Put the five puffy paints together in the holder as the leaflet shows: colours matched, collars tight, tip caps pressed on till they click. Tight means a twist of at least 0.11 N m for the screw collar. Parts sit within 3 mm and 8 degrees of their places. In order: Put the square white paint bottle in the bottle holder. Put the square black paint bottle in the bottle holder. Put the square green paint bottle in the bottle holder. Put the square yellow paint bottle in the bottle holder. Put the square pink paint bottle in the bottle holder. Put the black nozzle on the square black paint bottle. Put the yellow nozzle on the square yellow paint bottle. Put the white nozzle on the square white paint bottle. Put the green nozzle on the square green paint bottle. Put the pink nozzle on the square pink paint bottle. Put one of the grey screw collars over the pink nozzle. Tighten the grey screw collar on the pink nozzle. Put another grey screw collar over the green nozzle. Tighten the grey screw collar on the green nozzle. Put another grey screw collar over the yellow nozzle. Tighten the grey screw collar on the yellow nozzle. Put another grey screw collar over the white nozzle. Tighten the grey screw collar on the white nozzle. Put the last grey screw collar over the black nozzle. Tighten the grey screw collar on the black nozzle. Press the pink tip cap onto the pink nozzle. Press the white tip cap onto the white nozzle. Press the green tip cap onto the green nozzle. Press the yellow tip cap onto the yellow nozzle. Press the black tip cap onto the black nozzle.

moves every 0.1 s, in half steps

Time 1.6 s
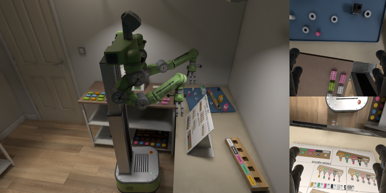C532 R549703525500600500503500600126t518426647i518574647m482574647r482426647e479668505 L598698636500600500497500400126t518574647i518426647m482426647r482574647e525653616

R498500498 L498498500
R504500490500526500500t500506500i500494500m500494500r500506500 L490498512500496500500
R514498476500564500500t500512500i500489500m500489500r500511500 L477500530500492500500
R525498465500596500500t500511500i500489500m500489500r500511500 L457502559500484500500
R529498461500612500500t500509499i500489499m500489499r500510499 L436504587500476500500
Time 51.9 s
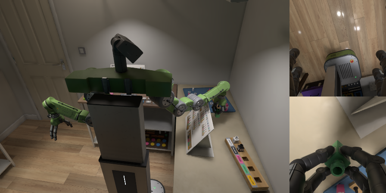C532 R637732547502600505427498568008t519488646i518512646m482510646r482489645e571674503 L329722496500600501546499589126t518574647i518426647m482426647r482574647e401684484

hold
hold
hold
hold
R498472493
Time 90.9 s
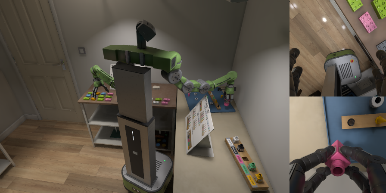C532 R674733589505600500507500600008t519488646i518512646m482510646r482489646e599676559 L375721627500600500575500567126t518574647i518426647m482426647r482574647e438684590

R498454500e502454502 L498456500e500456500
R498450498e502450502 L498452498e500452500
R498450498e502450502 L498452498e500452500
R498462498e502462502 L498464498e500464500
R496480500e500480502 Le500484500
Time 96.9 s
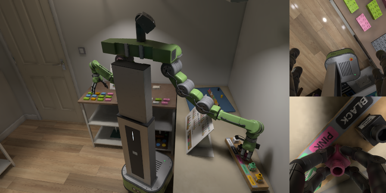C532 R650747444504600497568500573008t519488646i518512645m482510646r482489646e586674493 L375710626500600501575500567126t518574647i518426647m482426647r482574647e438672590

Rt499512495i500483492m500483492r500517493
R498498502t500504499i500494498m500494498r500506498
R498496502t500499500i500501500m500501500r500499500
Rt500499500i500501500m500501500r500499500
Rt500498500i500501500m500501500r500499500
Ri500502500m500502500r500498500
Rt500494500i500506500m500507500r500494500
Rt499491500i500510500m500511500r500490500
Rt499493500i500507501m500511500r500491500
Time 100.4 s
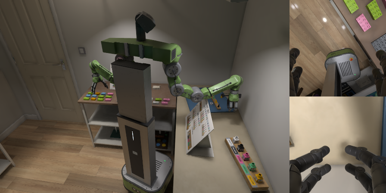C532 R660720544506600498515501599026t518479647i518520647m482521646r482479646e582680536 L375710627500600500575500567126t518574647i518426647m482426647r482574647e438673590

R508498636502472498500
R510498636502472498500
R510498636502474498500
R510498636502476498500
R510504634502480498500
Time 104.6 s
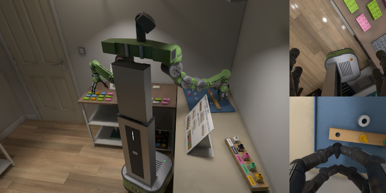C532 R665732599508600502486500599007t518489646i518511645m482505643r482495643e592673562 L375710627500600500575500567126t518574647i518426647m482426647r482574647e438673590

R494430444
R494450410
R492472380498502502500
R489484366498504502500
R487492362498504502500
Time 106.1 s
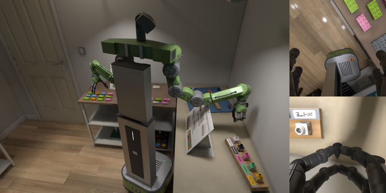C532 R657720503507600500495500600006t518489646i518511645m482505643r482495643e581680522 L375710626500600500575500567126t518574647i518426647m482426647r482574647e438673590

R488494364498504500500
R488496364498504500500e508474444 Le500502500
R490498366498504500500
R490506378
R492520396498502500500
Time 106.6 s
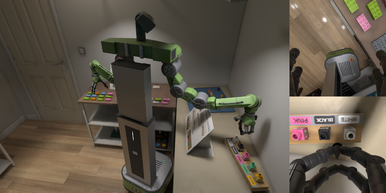C532 R654721470506600500498500600006t518489646i518511645m482505643r482495643e583674507 L375710626500600501574500567126t518574647i518426647m482426647r482574647e438673590

R494540430
R496554464
R498554490
R500542502
R500522504
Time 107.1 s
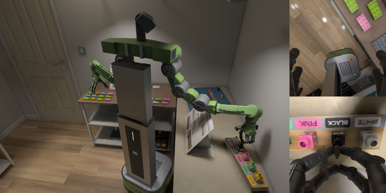C532 R654732463506600499499501600006t518489646i518511645m482505643r482495643e584676503 L375710626500600501575500567126t518574647i518426647m482426647r482574647e438673590

hold
R498500502
hold
hold
R498500502498500498500
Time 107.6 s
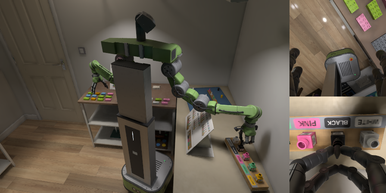C532 R654733463507600499499501600006t518489646i518511645m482505643r482495643e584677503 L375710626500600501575500567126t518574647i518426647m482426647r482574647e438673590

R498502502498500496500
R498506502
R498508502
R498510502
R500510500
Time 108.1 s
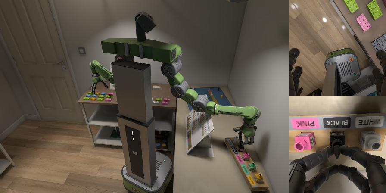C532 R654735463508600498499502600006t518489646i518511645m482505643r482495643e582678504 L375710626500600501575500567126t518574647i518426647m482426647r482574647e438673590

R500510500
R498508500
hold
hold
Rt500515493i500479490m500484492r500515492
R498498502t500505498i500493497m500494498r500506498
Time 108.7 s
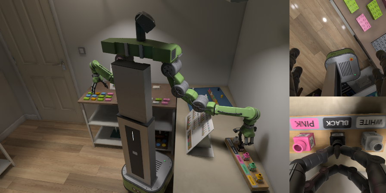C532 R654736463508600498499502600007t518489646i518511645m482506643r482495644e582678504 L375710626500600501575500567126t518574647i518426647m482426647r482574647e438673590

R500496500t500499500i500501500m500501500r500499500
R500496500t500499500i500501500r500499500
Rt500498500i500501500m500502500r500498500
Rt500498500i500502500m500502500r500498500
Rt500497500i500503500m500503500r500497500
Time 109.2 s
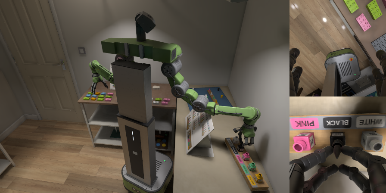C532 R654736463508600498499502600013t518485646i518514646m482509644r482492644e582678504 L375710626500600501575500567126t518574647i518426647m482426647r482574647e438673590

hold
Rt500498500m500505501r500494501
Ri500502500m500506502r500493502
R498498502t500499500m500506502r500493502
R498498504
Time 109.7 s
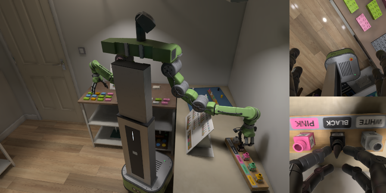C532 R654736463508600498499502600019t518483646i518517646m482515646r482484646e582678504 L375710626500600501575500567126t518574647i518426647m482426647r482574647e438673590

Rt500499500i500501501m500503501r500497501
hold
hold
R498476500
R498452502
R498432506
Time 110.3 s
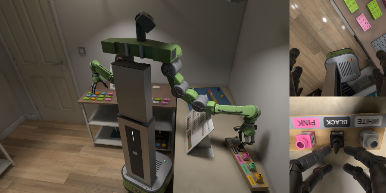C532 R654731464509600498499502600020t518482646i518518647m482517646r482482647e582677504 L375710626500600501575500567126t518574647i518426647m482426647r482574647e438673590

R496430520t500497500i500503500m500504500r500497500
R494442554
R492462592500498502500r500497500
R490484622500496502500
R488496636500494502500
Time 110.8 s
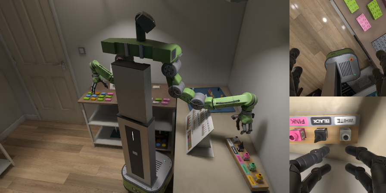C532 R653719480509600497498503600026t518479646i518521647m482521646r482479647e580678512 L375710626500600501575500567126t518574647i518426647m482426647r482574647e438673590

R487502642500494502500
R486504642502492502500
R489504642502492502500
R488506640502492500500
R489506642500492500500
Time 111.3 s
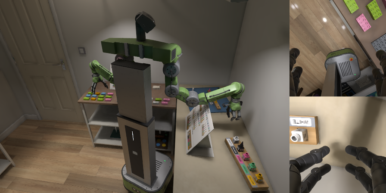C532 R650720516508600498492503600026t518479646i518521647m482521646r482479647e573683527 L375710626500600500575500567126t518574647i518426647m482426647r482574647e438673590

R486506640500492502500
R487504640502490502500
R489504638502490500500
R489504638502492500500
R489502638502492500500
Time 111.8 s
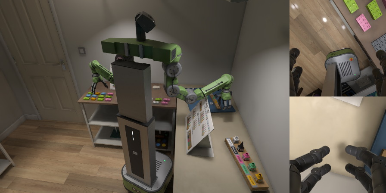C532 R648722552508600497484504599026t518479646i518521647m482521646r482479647e572685539 L375710627500600500575500567126t518574647i518426647m482426647r482574647e438673590

R488502638500492500500
R489504638500492500500
R488504638502492500500
R488504636502492500500
R488508626
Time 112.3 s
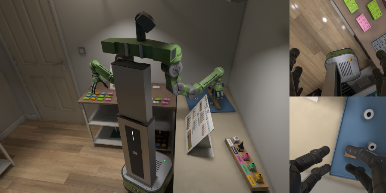C532 R646723587508600497477505597026t518479646i518521647m482521646r482479647e576682554 L375710627500600500575500567126t518574647i518426647m482426647r482574647e438673590

R490512610
R492518576
R496518544
R498512516
R500502504
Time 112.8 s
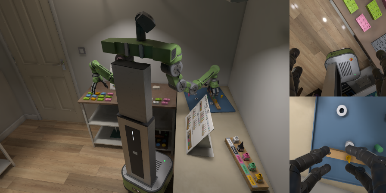C532 R644727606508600497477505597026t518479646i518521647m482521646r482479647e578680563 L375710627500600500575500567126t518574647i518426647m482426647r482574647e438673590

hold
hold
hold
hold
R500500496
hold
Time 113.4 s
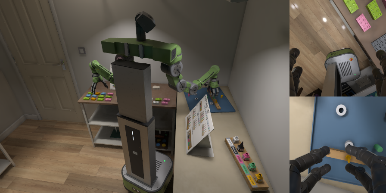C532 R644727606508600498477504597026t518479646i518521647m482521646r482479647e578681563 L375710627500600500575500567126t518574647i518426647m482426647r482574647e438673590

hold
hold
R500502498e502502500 L500504498e502498500
R500514498e500512500 L500514498e502508500
R500530498e500522500 L500532498e502524500
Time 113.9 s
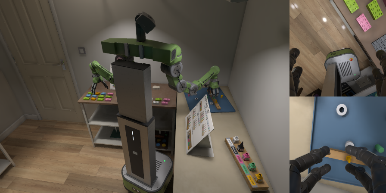C532 R645729605508600498477504597026t518479646i518521647m482521646r482479647e578681563 L375712627500600500574500567126t518574647i518426647m482426647r482574647e438673590

R498534498500498500500e500528500 L498534498e500532500
R498528498e500528500 L498530500e500530502
R498522500e500526500 L498524500e500526502
R498524498e502526502 L500526498e500526500
R500526498e502526502 L500528498e500528500
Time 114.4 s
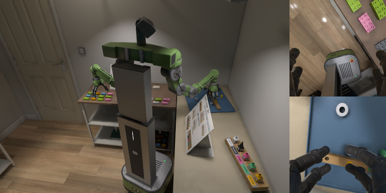C532 R644737605508600498476504597026t518479646i518521647m482521646r482479647e578689563 L375720627500600500575500567126t518574647i518426647m482426647r482574647e438681590

R500526498e502528502 L500528498e500528500
R500526500e502528502 L498526498e500526502
R498526500e500528502 L498528498e500528500
R498526498e500526500 L498526498e500528500
R498526498e500526500 L500526498e500526500
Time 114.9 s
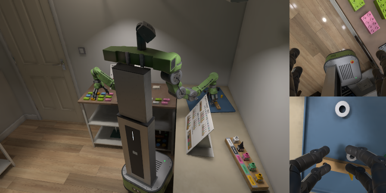C532 R644744605508600498476504597026t518479646i518521647m482521646r482479647e578696563 L375727627500600500575500567126t518574647i518426647m482426647r482574647e438688590

R500524498e502526500 L500526498e500526500
R500524498e502526502 L500528498e500526500
R500524498e502526502 L498524498e498526502
R498522498e502524502 L498520498e498524502
Re502520502 L498512498e498516502
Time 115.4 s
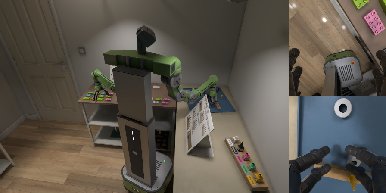C532 R644751605508600498476504597026t518479646i518521647m482521646r482479647e578703563 L375733627500600500574500567126t518574647i518426647m482426647r482574647e438695590

hold
L500500498
hold
hold
R504484502
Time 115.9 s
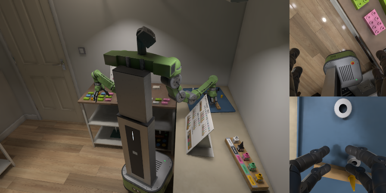C532 R644750605508600498476504597026t518479646i518521647m482521646r482479647e578704563 L375733626500600500574500567126t518574647i518426647m482426647r482574647e438696590

R512468508
R538462526504502498500
R564468542506502494500
R580476552508500492500
R580486552508500492500
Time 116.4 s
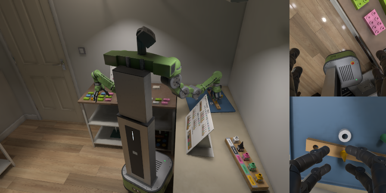C532 R656743613511599501477502597026t518479646i518521647m482521646r482479647e587694569 L375733627500600500574500567126t518574647i518426647m482426647r482574647e438696590

R560498538
R536508522504500496500
R514508508
R504502502
hold
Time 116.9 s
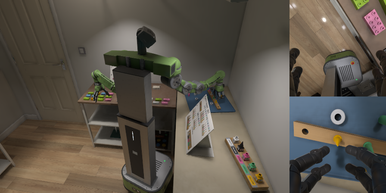C532 R665744619513599503477500597026t518479646i518521647m482521646r482479647e594686573 L375733626500600500575500567126t518574647i518426647m482426647r482574647e438696590

hold
R498512498t500502500i500497500m500498500r500503500
R500524500i500495499m500496499r500505499
R500536500t500509497i500486495m500487496r500514495
R500538498t500503500i500496500m500497500r500504500
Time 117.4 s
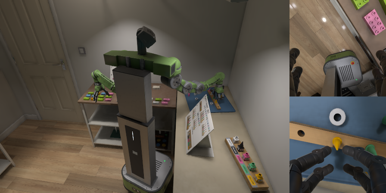C532 R666750619513599503477500597013t518484645i518513645m482514645r482487644e594686573 L375733627500600500575500567126t518574647i518426647m482426647r482574647e438696590

R496536498t500503501i500497501m500498501r500503501
R498524498t500501501i500500502m500500502r500500502
R498512498t500503501i500497501m500498501r500503501
R500502498t500504500i500496500m500496500r500504500
Rt500499500i500500499m500496500
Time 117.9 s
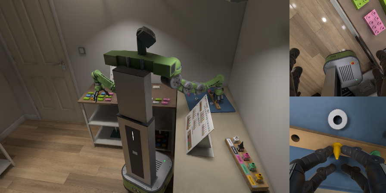C532 R666754619513599503477500597010t518487647i518512647m482512646r482490646e594687573 L375733626500600500575500567126t518574647i518426647m482426647r482574647e438696590

Rt500506497i500489495m500491496r500509496
Rt500514493i500479489m500482491r500518490
Rt500520490i500472485m500475486r500525485
R498494498m500479488r500521487
R498478498t500519491i500472485
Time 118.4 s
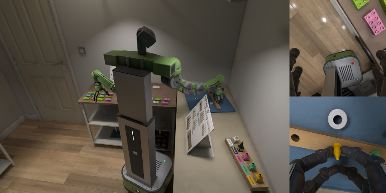C532 R665754619513599503477500597007t518488645i518511646m482506643r482496643e594687573 L375733627500600500575500567126t518574647i518426647m482426647r482574647e438696590

R500460500500502498500
R514444508502514500500
R526442516504526502500
R530450520504526502500
R522468516502520500500
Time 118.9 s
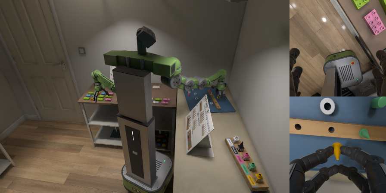C532 R671742622513599503492498600007t518488645i518511646m482506643r482496643e598677576 L375733627500600500575500567126t518574647i518426647m482426647r482574647e438696590

R512482508502510500500
hold
hold
hold
hold
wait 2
